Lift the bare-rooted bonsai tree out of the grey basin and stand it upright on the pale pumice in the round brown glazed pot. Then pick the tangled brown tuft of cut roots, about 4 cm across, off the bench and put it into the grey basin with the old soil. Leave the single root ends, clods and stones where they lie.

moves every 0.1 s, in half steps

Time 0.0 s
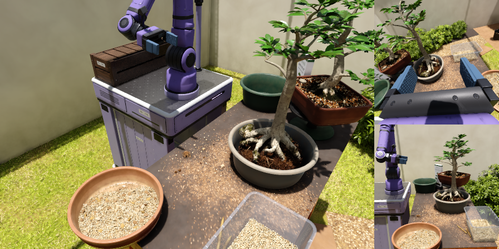C534 R486566482578518440438505421094e500489570

R498498502
R511504494500496500500
R529512480502492502500
R546520465502488502500
R564528451502482502500
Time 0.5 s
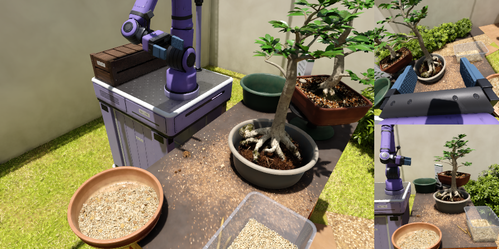C534 R494569475582519446444505417094e497488566

R575534445504478501500
R581534445504478501500
R584534449504478499500
R590536452502478498500
R590534458501478496500
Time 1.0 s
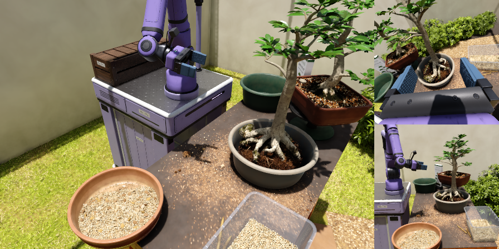C534 R518580461592520466464508407094e489489546

R595534463501478494500
R596532469500478492500
R599532473500478492500e487526411
R600530479500480490500e489530411
R601528484499480486500
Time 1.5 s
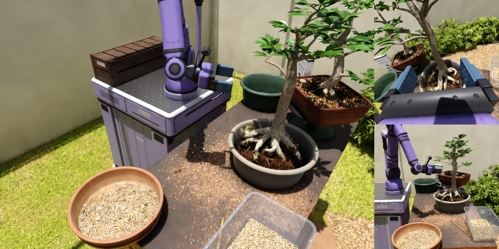C534 R546589453598512486485511402094e485496522

R600528489501480485500
R600528491501480485500
R586524493500482488500
R566518495500486490500
R540510498501492494500
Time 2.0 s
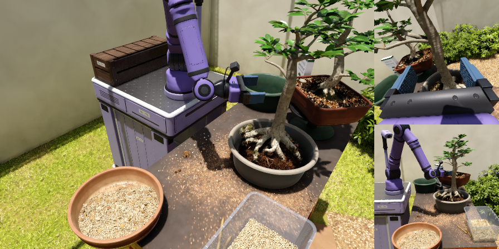C534 R569596451600501502502513401094e489507499

hold
hold
hold
hold
R501498504
R507498503500500500490
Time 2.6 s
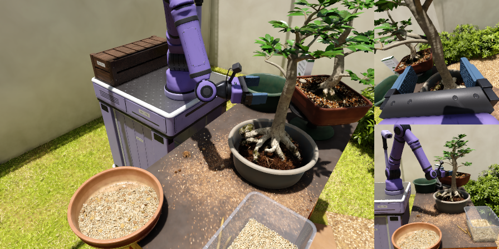C534 R570596451600500503503513401093e490508498

R525496503
R547496503
R564496504
R572496504
R564496504
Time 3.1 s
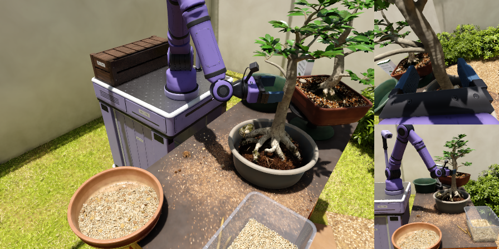C534 R585595451600500503503514401084e495509496

R554496504
R547496503498500498500
R545498503
R539498503
R529498504
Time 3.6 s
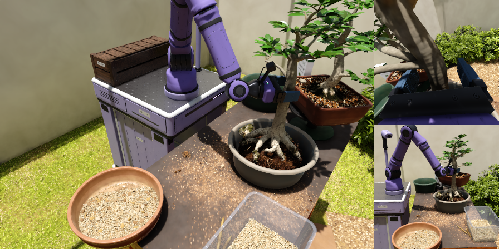C534 R598595452600499503503513401084e501511493

R515498503
hold
hold
R498498502500500500460
R498498502500500500460
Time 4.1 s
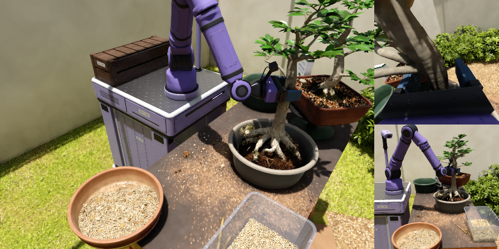C534 R599595452600500503503513401065e502512492

R498496502500500500460
R501496504500500500460
R501498504500500500464
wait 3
R499486504
R499474504
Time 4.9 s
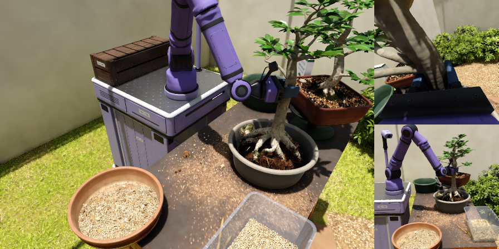C534 R599595452600499503503513401035e502512493

R501458504
R501446504
R501424504
R501408504
R501398504
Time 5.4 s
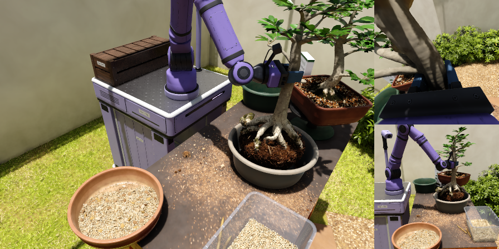C534 R599579452600501503503514401035e501504504

R500394502
R498392500
R489394498498504498500
R465410488500512498500
R437432478500518500500
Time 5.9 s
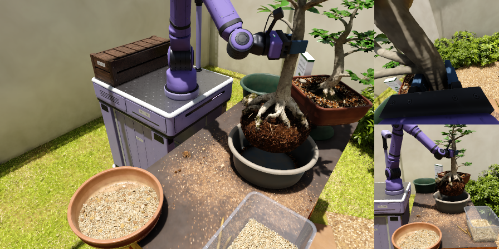C534 R594554450600499497497513401035e499495523

R410462469501524504500
R397484465499528506500
R397494463501528506500
R397492465503528504500
R393492464504530499500
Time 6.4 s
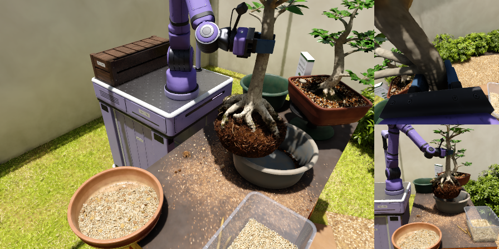C534 R566553439596503471470511405035e495491536

R395494463502530500500
R395496461502530502500
R393496464505528503500
R393494466505528503500
R395494465504530501500
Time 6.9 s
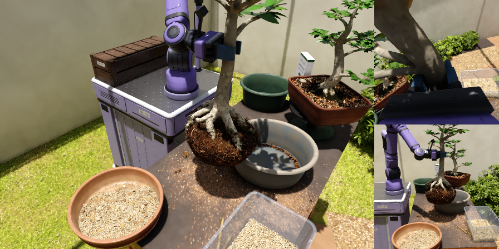C534 R537554427583505445445511417035e492490540

R393496464502530500500
R395498463502530500500
R398502467504528501500e478502492
R398500469504528501500
R398500469506528499500
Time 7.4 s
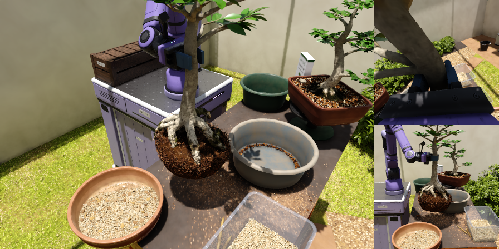C534 R508557416565504424424509436035e487491537

R402502468506528499500
R400502469504528499500
R400502469504528499500
R398504469504528499500
R401504472504526499500
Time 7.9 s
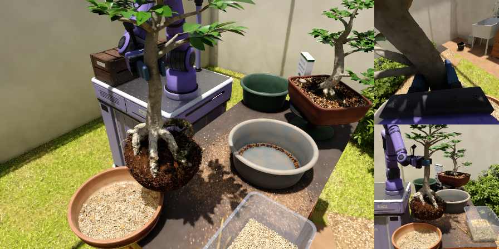C534 R480560406542504409410509458035e482493531

R399504471504526497500
R402504470504526497500
R401504470504528497500
R401504472504528497500
R403504472504526497500e472516471
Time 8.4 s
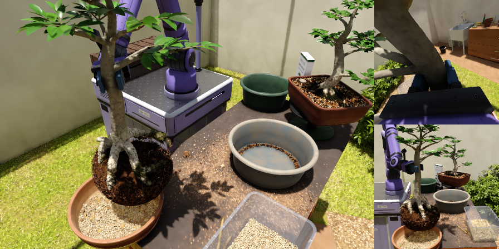C534 R452565396517504402402510484035e476497522

R409502473504524497500e472516473
R429498481504520497500e481514477
R444496486504516497500
R466492492503510495500
R481490496503506495500
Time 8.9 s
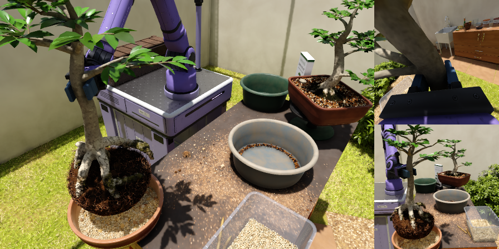C534 R435568391501505400400510499035e470501516

R494488499
hold
hold
R501488504502500498500
R501490504
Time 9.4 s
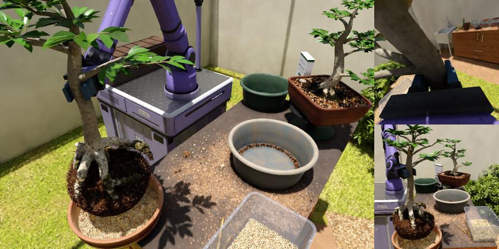C534 R435568390501505400401510500035e470501515

R502498502503500495500
R502508500501500494500
R501518496497500494500
R501526496499500494500
R502534500
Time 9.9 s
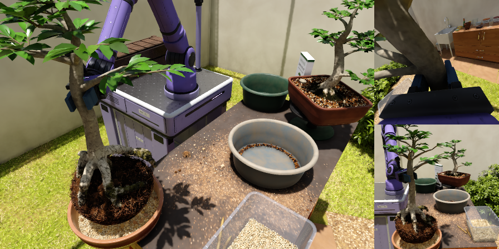C534 R435575388501503400401513499035e468504511

R501538504503500495500
R501538504
R501534504
R501524504
R501512506
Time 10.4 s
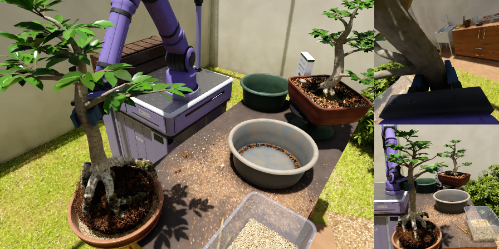C534 R435586388501503400401513500035e465508504

R501506506
R501508504
R500508502
R501506504
R501502506
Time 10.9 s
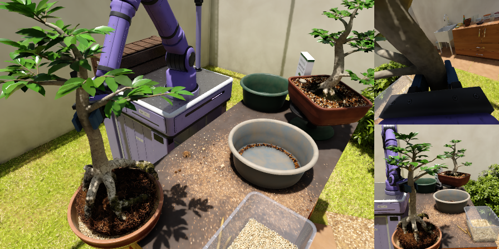C534 R435589388501503400401514499035e464510502

R501502504
hold
hold
hold
hold
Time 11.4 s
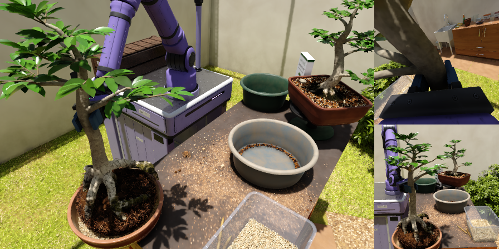C534 R435590388501503400401514499035e464510502

hold
hold
hold
hold
hold
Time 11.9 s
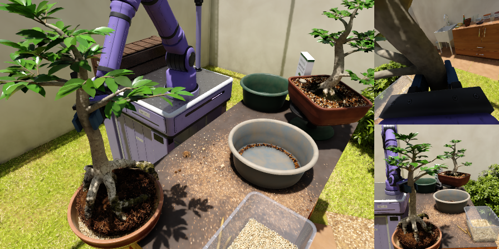C534 R435590388501503400401514499035e464510502

hold
hold
hold
hold
hold
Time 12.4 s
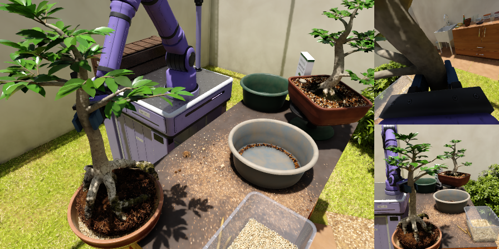C534 R435590388501503400401514499035e464510502

hold
hold
hold
hold
hold
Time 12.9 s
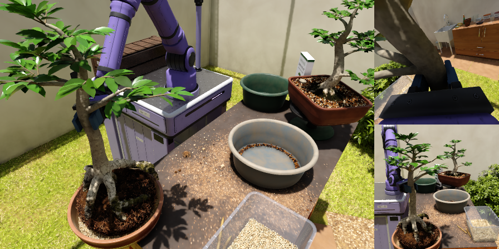C534 R435590388501503400401514499035e464510502

hold
hold
hold
hold
hold
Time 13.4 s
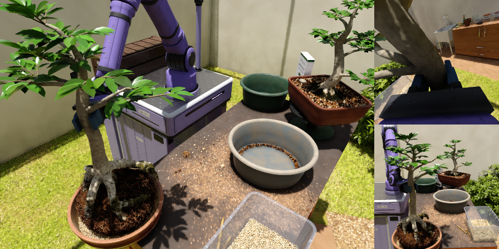C534 R435590388501503400401514499035e464510502

hold
hold
hold
hold
hold
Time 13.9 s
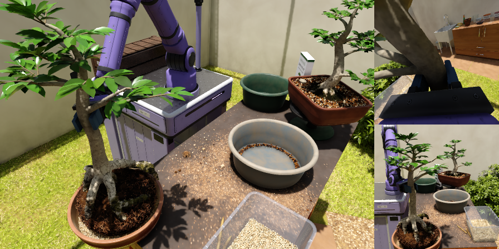C534 R435590388501503400401514499035e464510502

hold
hold
hold
hold
hold
hold
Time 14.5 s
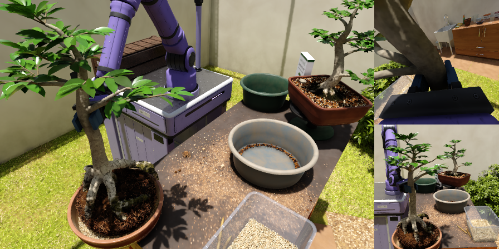C534 R435590388501503400401514499035e464510502

hold
hold
hold
hold
hold
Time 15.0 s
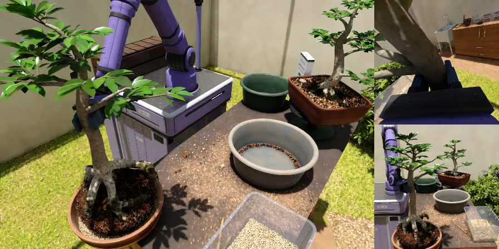C534 R435590388501503400401514499035e464510502

R503504504500500500540
R503504504500500500540
R500502502502500500540
R500502502502500500540
R500502502502500500540
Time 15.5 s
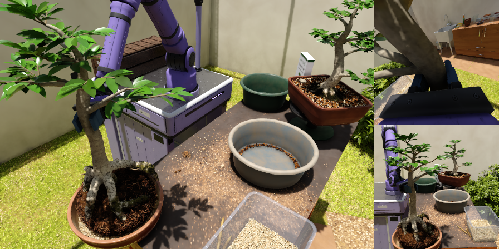C534 R435590388501503400401514499035e464510501

R500502502500500500540
R500496502500500500537
hold
hold
hold
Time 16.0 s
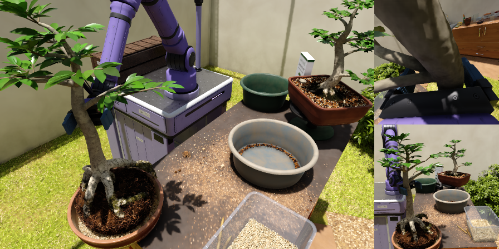C534 R436591388501503400401514499094e464510501

hold
hold
hold
hold
R499494506
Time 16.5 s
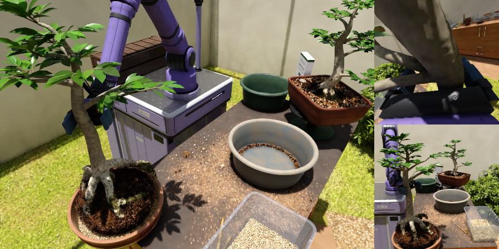C534 R435591388501503400401514500094e464510501

R500494508
hold
hold
hold
R501500526
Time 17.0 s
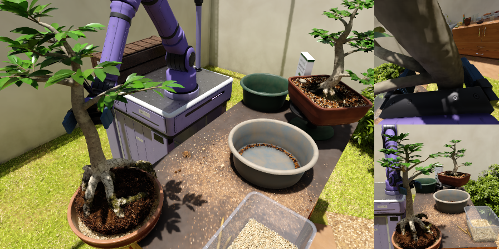C534 R435590389501503400401514500094e464510502

R500504553
R500508575e494484532
R504514585500496502468
R513520589503490504500
R525528585507482505500
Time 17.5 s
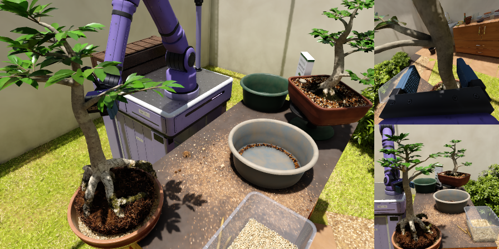C534 R436594408504504400401513496070e464506510

R534536569510474508500
R541540553512470510500
R545542542512466512500
R546540540514464511500
R545540540514466511500
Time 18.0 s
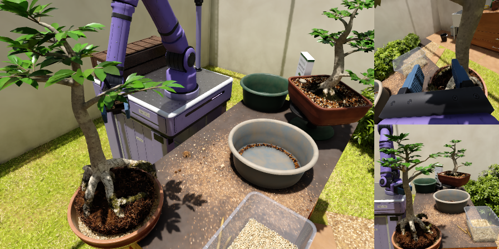C534 R447605422530517406405505470062e462505511

R545540540512466512500
R544540538512466512500
R544540538513466514500
R543542541513466514500
R541542541513466514500e494508489
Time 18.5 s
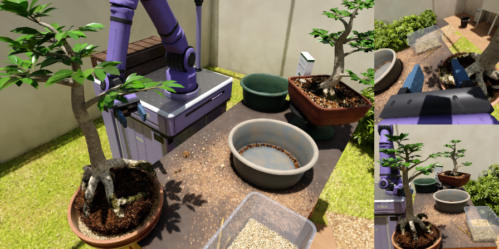C534 R459617433555532423419499442062e461507509

R540542539511468514500e494508489
R540544539511468516500
R538542539509468517500
R536542540509466517500
R536544540509466517500
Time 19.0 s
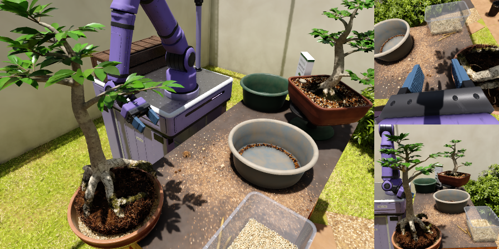C534 R470629443569548446441494419062e461509504

R534544538508468519500
R534544538506468519500
R534544538506468519500
R534544536506468519500
R534546538506468519500
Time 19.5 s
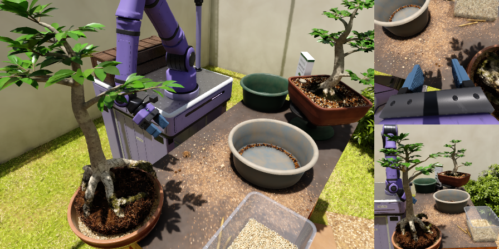C534 R479642453572564471470491405062e464513498

R530544537506470519500
R530544537506470519500
R530544537504468520500
R530546537504468520500
R527546535504468520500
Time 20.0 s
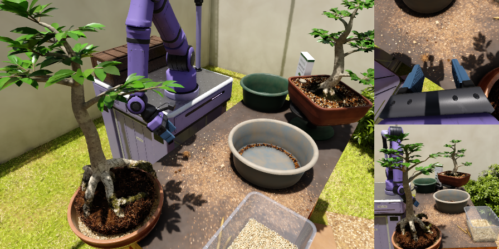C534 R487656463563577495501492400062e471516490

R527544535504468520500
R528544537504470520500
R525542536504472520500
R522532528503476516500
R516522521504482511500
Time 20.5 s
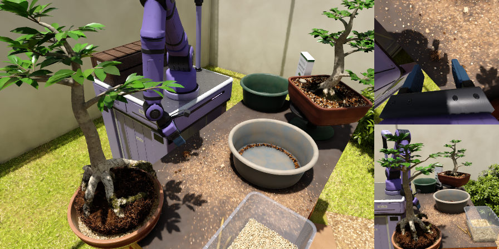C534 R494668472548587513529498404062e480522482

R507512513501490506500
hold
R498498502500500500500
hold
hold
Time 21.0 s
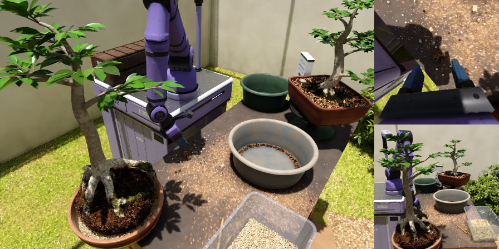C534 R495670473545588516533500406062e483523480

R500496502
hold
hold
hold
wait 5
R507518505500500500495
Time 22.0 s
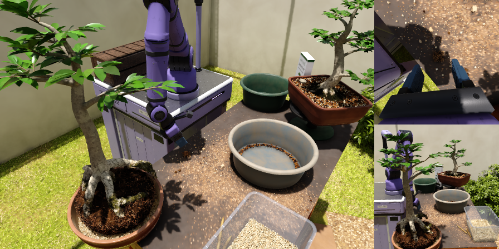C534 R495669473545588516533500406062e483522481

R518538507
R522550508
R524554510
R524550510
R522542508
